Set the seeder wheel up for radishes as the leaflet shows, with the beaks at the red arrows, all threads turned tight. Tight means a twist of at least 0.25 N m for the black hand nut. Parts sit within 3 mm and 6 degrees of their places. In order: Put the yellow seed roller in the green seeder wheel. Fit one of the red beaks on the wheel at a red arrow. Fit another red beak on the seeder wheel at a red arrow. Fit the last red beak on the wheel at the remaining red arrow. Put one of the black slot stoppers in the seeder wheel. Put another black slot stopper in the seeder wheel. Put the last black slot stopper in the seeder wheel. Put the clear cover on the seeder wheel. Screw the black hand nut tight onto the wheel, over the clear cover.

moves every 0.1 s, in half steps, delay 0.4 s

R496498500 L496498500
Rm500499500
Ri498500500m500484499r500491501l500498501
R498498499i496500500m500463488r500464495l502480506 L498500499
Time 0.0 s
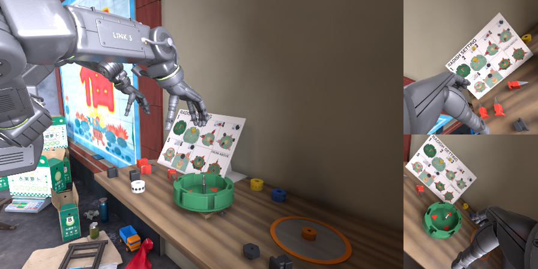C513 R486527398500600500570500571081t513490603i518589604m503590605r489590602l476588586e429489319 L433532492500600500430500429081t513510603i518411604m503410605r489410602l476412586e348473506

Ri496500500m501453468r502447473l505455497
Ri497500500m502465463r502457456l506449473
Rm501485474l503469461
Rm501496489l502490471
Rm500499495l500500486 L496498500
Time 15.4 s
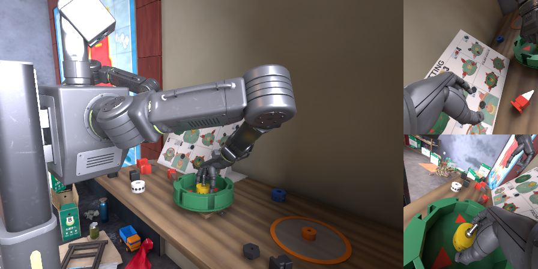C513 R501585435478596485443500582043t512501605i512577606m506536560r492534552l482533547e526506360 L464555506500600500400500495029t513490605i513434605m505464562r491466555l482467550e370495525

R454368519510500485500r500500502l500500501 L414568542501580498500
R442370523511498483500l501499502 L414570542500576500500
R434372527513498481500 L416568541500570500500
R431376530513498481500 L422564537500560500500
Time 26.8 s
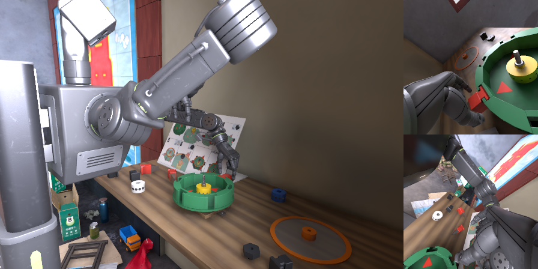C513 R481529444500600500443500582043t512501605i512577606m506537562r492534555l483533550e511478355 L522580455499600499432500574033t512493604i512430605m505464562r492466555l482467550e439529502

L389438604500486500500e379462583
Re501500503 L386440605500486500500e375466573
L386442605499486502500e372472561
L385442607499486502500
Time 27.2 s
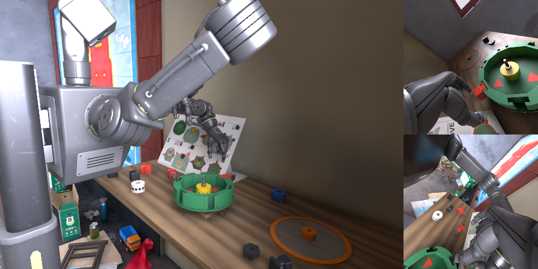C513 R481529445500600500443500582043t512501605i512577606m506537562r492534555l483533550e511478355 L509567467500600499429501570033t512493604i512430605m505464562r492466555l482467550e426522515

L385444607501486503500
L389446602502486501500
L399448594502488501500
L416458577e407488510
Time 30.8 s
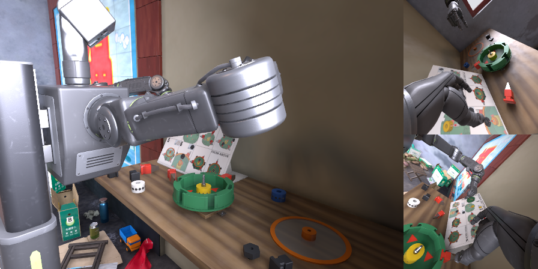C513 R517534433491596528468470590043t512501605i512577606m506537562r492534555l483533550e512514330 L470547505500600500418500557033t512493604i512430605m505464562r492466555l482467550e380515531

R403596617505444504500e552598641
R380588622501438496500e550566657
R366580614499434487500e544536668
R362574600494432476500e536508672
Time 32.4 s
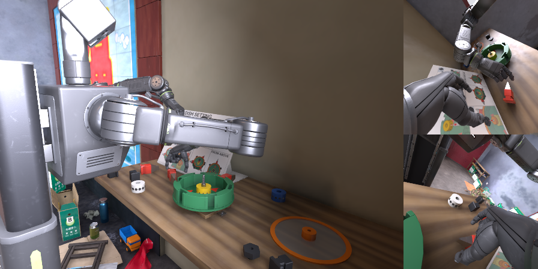C513 R474585471495600501402495517043t512501605i512577606m506537562r492534555l483533550e527533403 L470547505500600500418500557033t512493604i512430605m505464562r492466555l482467550e380515531

hold
hold
R499496497 L499496497
R499488497e499488502 L499486497e503490499
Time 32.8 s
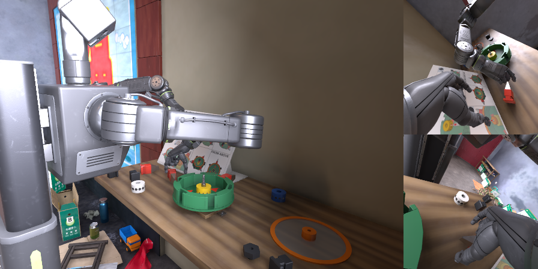C513 R474587471500600500401500512043t512501605i512577606m506537562r492534555l483533550e527532404 L470547505500600500418500557033t512493604i512430605m505464562r492466555l482467550e380515531

R499474497e499474502 L499474497e503476499
R501458498e499462502 L499458497e503462499
R501444498e499454502 L499444497e504454500
R498444499e499450502 L499444497e504452500
R498446499e499450504 L501446498e504452500
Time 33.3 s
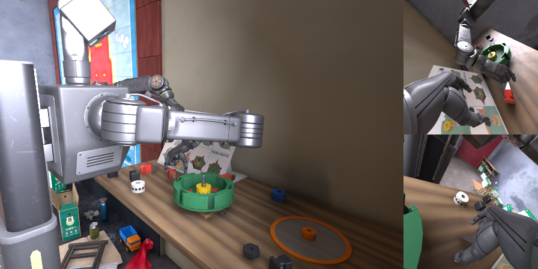C513 R474585471500600500401500512043t512501605i512577606m506537562r492534555l483533550e527530404 L470546505500600500418500557033t512493604i512430605m505464562r492466555l482467550e380513531

R498452499e499454504 L501452498e504454501
R499450497e499452502 L499450497e502452501
R499448497e499450502 L499446497e502450501
R499448497e499450502 L499446497e502448501
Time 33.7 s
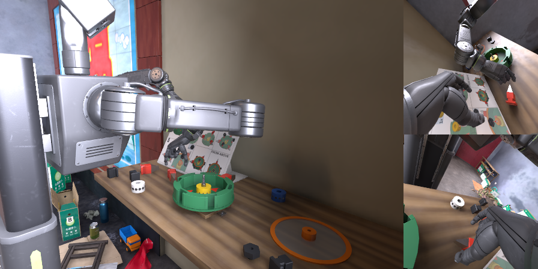C513 R474577471500600500401500512043t512501605i512577606m506537562r492534555l483533550e527522404 L470537505500600500418500557033t512493604i512430605m505464562r492466555l482467550e380506530

R499446497e499448502 L499446497e502446501
R501444498e499446502 L499444497e502446501
R501442498e499444502 L499444497e502444501
R499440497e499442502 L498440499e502442501
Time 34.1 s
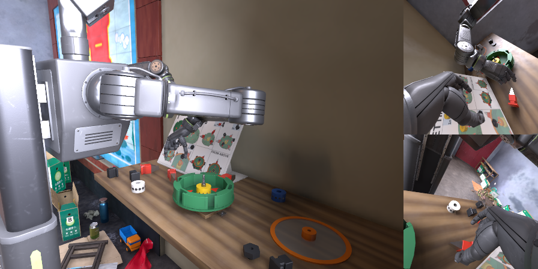C513 R474568471500600500401500512043t512501605i512577606m506537562r492534555l483533550e527514404 L470529505500600500418500557033t512493604i512430605m505464562r492466555l482467550e380497530

R499438497e499442502 L498438499e502442501
R499438497e499442502 L499438497e502440501
R499440497e499442502 L499440497e502442501
R499440497e499442504 L499440497e503440499
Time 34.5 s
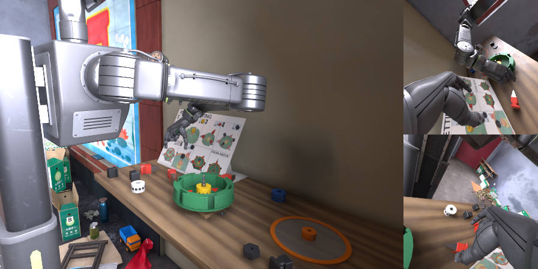C513 R474559471500600500401500512043t512501605i512577606m506537562r492534555l483533550e527505404 L470520505500600500418500557033t512493604i512430605m505464562r492466555l482467550e380488531

R499446497e499448504 L499446497e503448499
R499452497e499456504 L499452497e504454500
R499462497e499460504 L499460497e502460501
R499472497e497466503 L499472497e502466501
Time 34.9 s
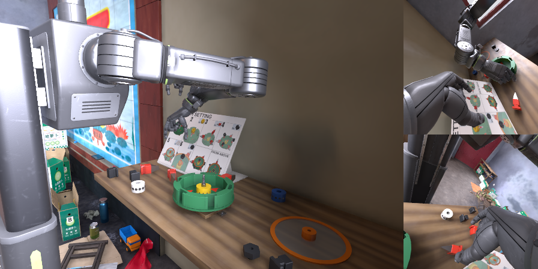C513 R474550471500600500401500512043t512501605i512577606m506537562r492534555l483533550e527495404 L470510505500600500418500557033t512493604i512430605m505464562r492466555l482467550e380478531

hold
hold
hold
hold
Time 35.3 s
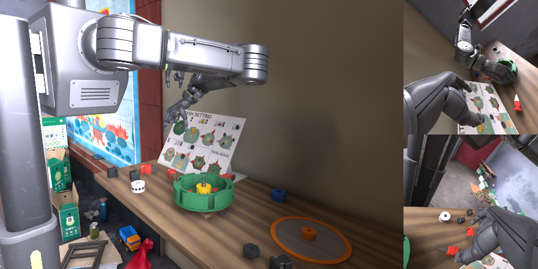C513 R474543471500600500401500512043t512501605i512577606m506537562r492534555l483533550e527488404 L470503505500600500418500557033t512493604i512430605m505464562r492466555l482467550e380471531

R498518506500496500500t500501500
R496540511500492500500t500504500i500494500
R490572520500484500500i500491500
R487596529500476500500t500504500i500497500
R485616535500468500500t500504500i500497500e453566568
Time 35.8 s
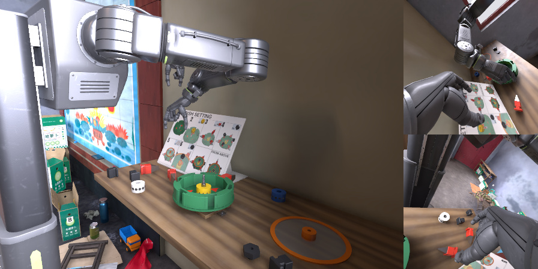C513 R474542471500600500401500512043t512501605i512577606m506537562r492534555l483533550e526487405 L470503505500600500418500557033t512493604i512430605m505464562r492466555l482467550e379470531

R483628539500464500500i500498500e442570576
R483628539501464498500t500503500e433568575 L499498497
R485618535503466499500e429566570
R488596527503474499500t501507500i501494500m500500499r500500499l500500499
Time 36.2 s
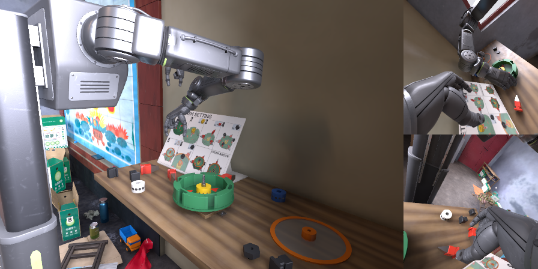C513 R473554475500600500400500503036t512505605i512571606m506537562r492534555l483533550e522496412 L470502505500600500418500557033t512493604i512430605m505464562r492466555l482467550e379470531

R490574520503482499500t501500500i500499500m499500500r499500500l499500500
R493546512503490499500t500501500i500501500l499500500
R498526506t500499500m500500501r500500501l500500501
Rl501500500
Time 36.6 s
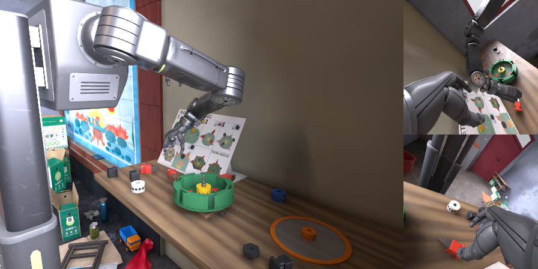C513 R470575482500600499401499483031t512509605i512569606m506537562r492534555l483533550e511506423 L470502505500600500418500557033t512493604i512430605m505464562r492466555l482467550e380470531

hold
R499500497
hold
hold
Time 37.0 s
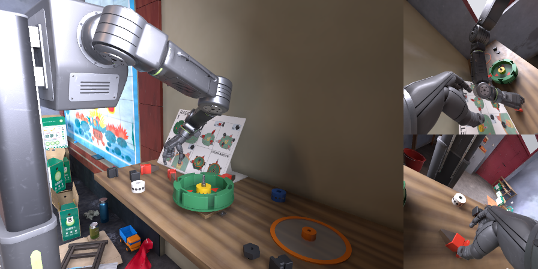C513 R470583484500600500403500477029t513510605i513568606m505537562r492534555l482533550e507510426 L470502505500600500418500557033t512493604i512430605m505464562r492466555l482467550e380470531

R499514497500498500500
R501528498
R501544498
R501550498
R499548497
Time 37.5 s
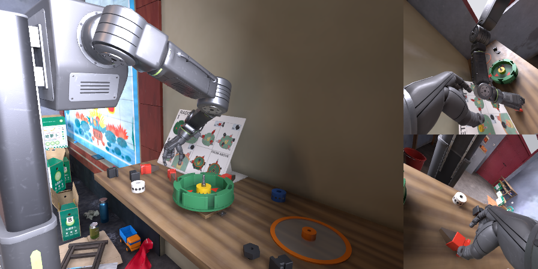C513 R469584484500600500403500477030t513510605i513568606m505537562r492534556l482533550e506510427 L470502505500600500418500557033t512493604i512430605m505464562r492466555l482467550e380470531

R499538497
R499524497
R499512497
hold
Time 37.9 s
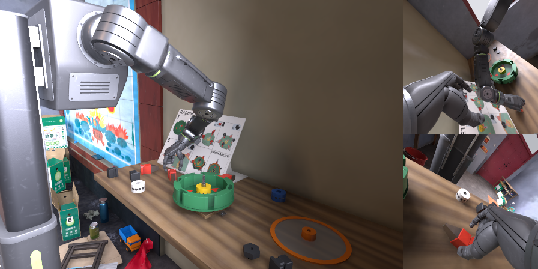C513 R470591484500600500403500476030t513510605i513568606m505537562r492534556l482533550e502515428 L470502505500600500418500557033t512493604i512430605m505464562r492466555l482467550e380470531

hold
hold
Rt500503500i500497500
Rt500508500i500492500
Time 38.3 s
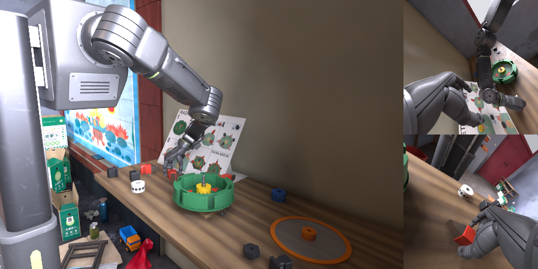C513 R469594484500600500403500476030t513510605i513568606m505537562r492534556l482533550e500517428 L470502505500600500418500557033t512493604i512430605m505464562r492466555l482467550e380470531

Rt500512500i500488500
Rt500511500i501487500
Rt500509500i500493500
Rt500499500
Rt500505498i501492497m500500499r500500499
Rt501511497i502486496m500500497r500500497l500500498
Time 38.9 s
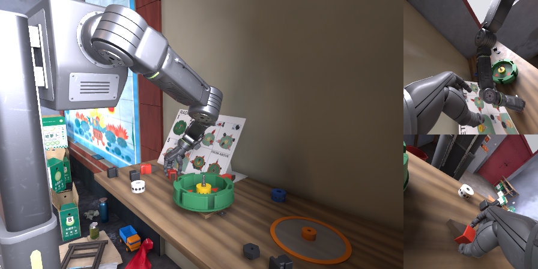C513 R469595484500600500403500476016t513519605i513559606m505537562r492534556l482533550e500517428 L470502505500600500418500557033t512493604i512430605m505464562r492466555l482467550e380470531

R499494497t501517495i502484495
R499476497m500500497l501500498
R500452496t502518495m500500497r500500498l501500498e526468499
R502420490t502517495i503484495r500500498
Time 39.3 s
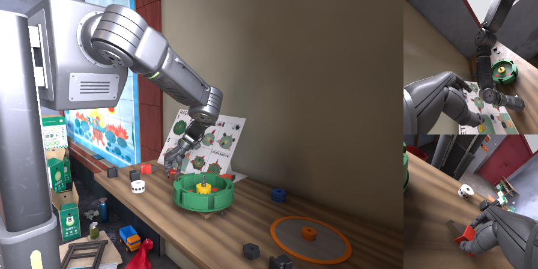C513 R470595484500600500403500476013t513520605i513555605m505537562r492534555l482533550e500517428 L470502505500600500418500557033t512493604i512430605m505464562r492466555l482467550e380470531

R502398477m500500497r500500498l500500498
R510400440498500499500
R516414401m500500497r500500498l500500498
R521440369e585456393
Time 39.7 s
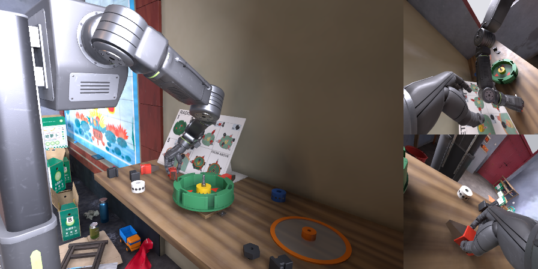C513 R469590485500600500403500476012t513521604i513555605m506537558r492534552l483533547e504513427 L470502505500600500418500557033t512493604i512430605m505464562r492466555l482467550e380470531

R526460352497502501500
R528472344m500501498r499501498l500501499
R533478344496502500500
R542480347496502500500e541468362
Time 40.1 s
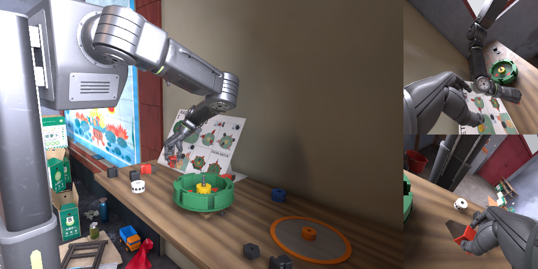C513 R471575475501600500403501476012t513522604i513555606m506537555r492534550l483533545e517504416 L470502505500600499418501557033t512493604i512430605m505464562r492466555l482467550e380470531

R555482352
R571482360496502500500r500501499l500501499
R585482365
R593484370
